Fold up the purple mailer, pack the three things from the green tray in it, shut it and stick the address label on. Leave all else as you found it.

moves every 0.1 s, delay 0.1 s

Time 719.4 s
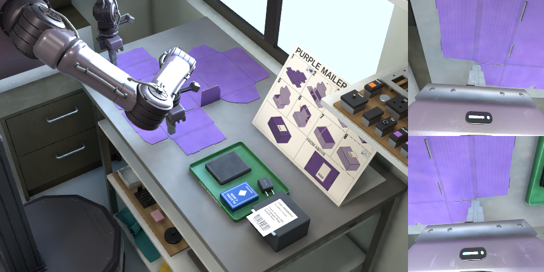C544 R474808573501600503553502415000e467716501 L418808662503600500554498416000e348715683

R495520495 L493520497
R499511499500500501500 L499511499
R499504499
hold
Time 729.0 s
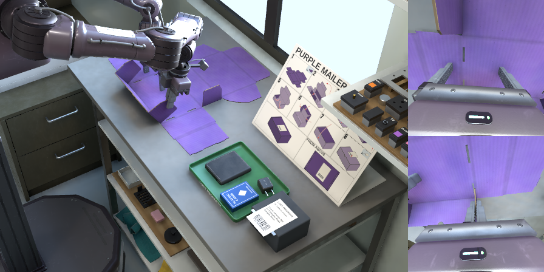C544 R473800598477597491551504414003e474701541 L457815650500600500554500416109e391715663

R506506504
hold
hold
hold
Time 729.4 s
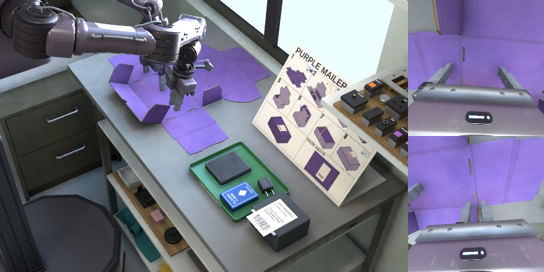C544 R476803600478597492552504414022e474701544 L457815650500600500554500416109e391715663

hold
hold
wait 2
R501501501
hold
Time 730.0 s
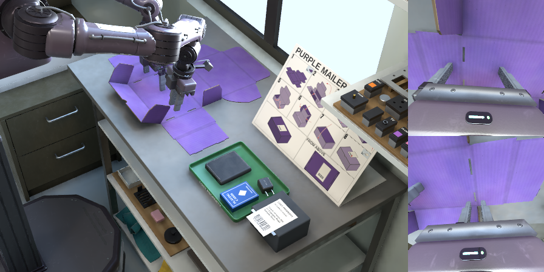C544 R476802600478597492552505415022e474700543 L457815650500600500554500416109e391715663

R501501500
hold
hold
R500490500e503491499 L497508500
R501479501500499500510e506482498 L496504499e503498499
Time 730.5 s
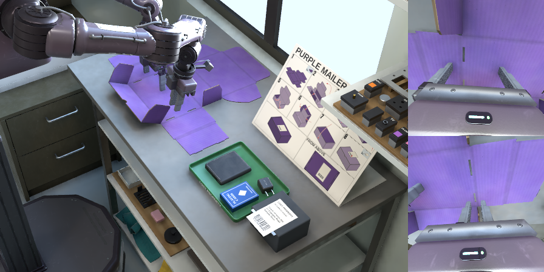C544 R477803601478597492552505415022e474701544 L457815650500600500554500416109e391715663

R506471505501497499500e505477503 L495500499e501497501
R512471510501493498540e501474513 L493496497
R521480516503481495540e495477523 L488496493
R528491521505470492540 L485497492
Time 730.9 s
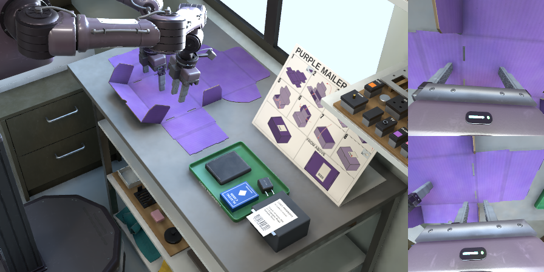C544 R480792603480598492556505418042e476691544 L456814649499600501553501415110e390714665

R532498523505465490540 L484499492
R534500524505465490538 L486500492
R535499525506465490500 L491500494
R533501525506464490500
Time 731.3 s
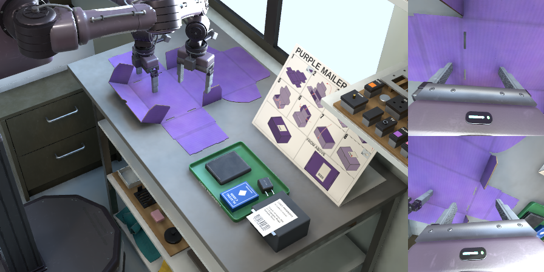C544 R494790613496600494589500455099e472686556 L450814646499600501553502415110e386715668

R527511521506465490500 L499499499
R520522517506467490500e494519509 L499500499
R509532510504475492500e492528503 L499504499
R499536503503485495500e492529503 L499508500
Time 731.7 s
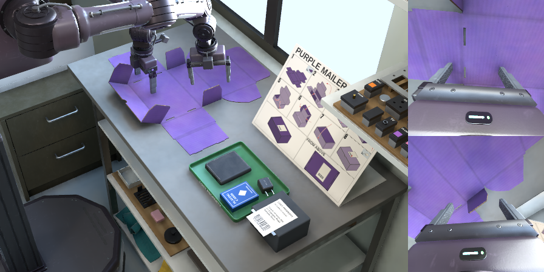C544 R507795623511599505599488507108e469688561 L449814646499600501553502415110e386715668

R495533499e490525506 L499509500
R495527498501499499500 L499511500
R497519499 L498512500
R499511498500500500500 L498513500
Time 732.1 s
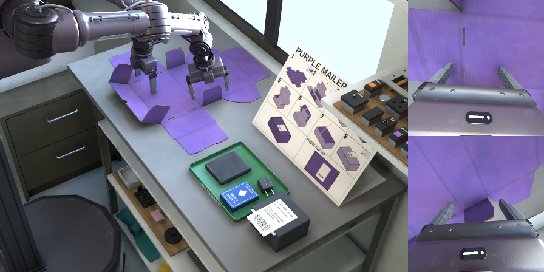C544 R506809624515598509597484520108e465698563 L449815645500600500553500415109e385716668

R499505499
hold
hold
hold
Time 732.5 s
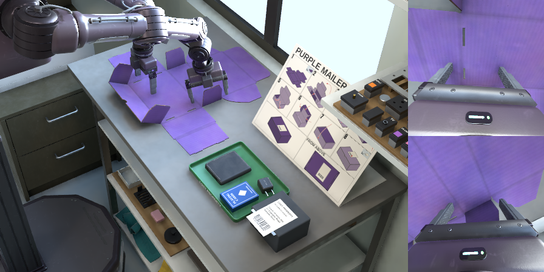C544 R505812624515598509597483520108e464701564 L449815645500600500553500415109e386716668

hold
hold
R501500499
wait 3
R496501497
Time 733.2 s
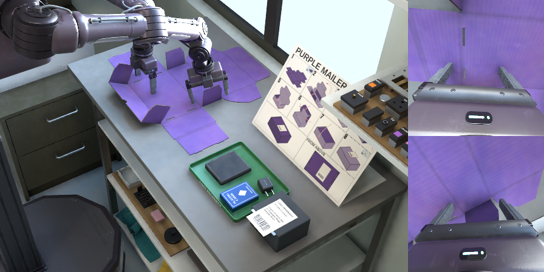C544 R506812624515598509597484520108e464701564 L449815645500600500553500415109e386716668

R492500495500499500500
R491491494500499501500
R492482494499500501500
R490479493499500501500
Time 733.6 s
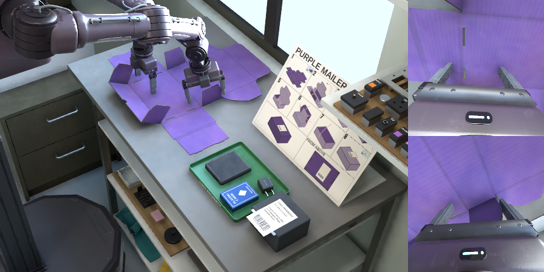C544 R503809622514599509597484521109e467698560 L449815645500600500553500415109e386716668

R486479491499500502500
R482480488
R479482486499500502500
R476486484498500503500
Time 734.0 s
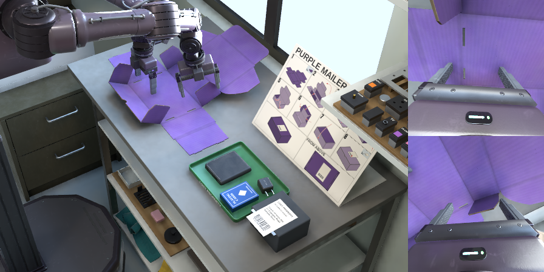C544 R497799618513599509597485521110e473690553 L449815645500600500552500415109e386716668

R475490483
R473496481498500503500
R472501480
R477503484499500502500
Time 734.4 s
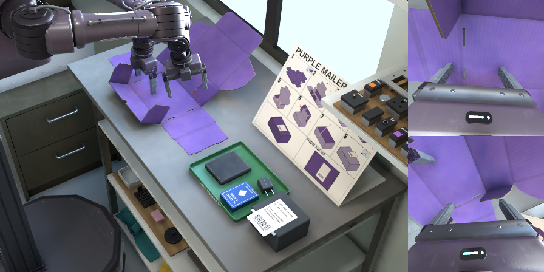C544 R486795610511599507597488521108e476685545 L449815645500600500552500415109e386716668

R482505488499500502500
R489505493
hold
R500500500
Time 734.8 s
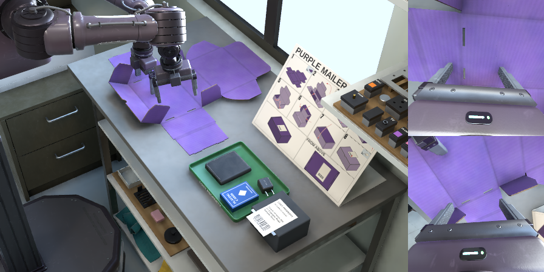C544 R479797606509599506597490521108e477686541 L449815645500600500552500415109e386716668

hold
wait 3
R501501501
hold
hold
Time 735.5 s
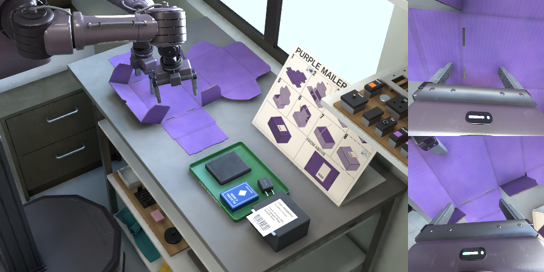C544 R479797606509599506597490521108e477686541 L449815645500600500552500415109e386716668

hold
R514493505500498499500
R530486511500495499500
R543488521500493498500e495493518
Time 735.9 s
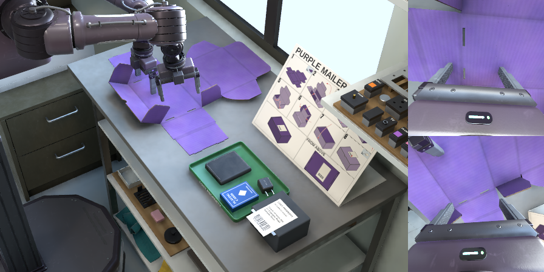C544 R483795608510599506597489523108e477686541 L449815645500600500552500415109e386716668

R550495528500491497500e490499530
R548508530500490497500e484510537
R539522524500490497500
R521531514501492496500
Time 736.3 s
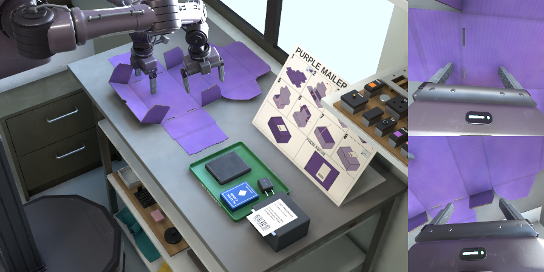C544 R504796619512599507592486537108e473686553 L449815645500600500552500415109e386716668

R505534503501494497500
R498528498
R498518498
R499509499
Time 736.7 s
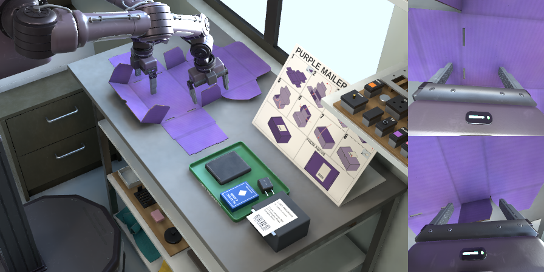C544 R506808621514599509589483543108e468696560 L449815645500600500552500415109e386716668

R500503499
hold
hold
R495501496
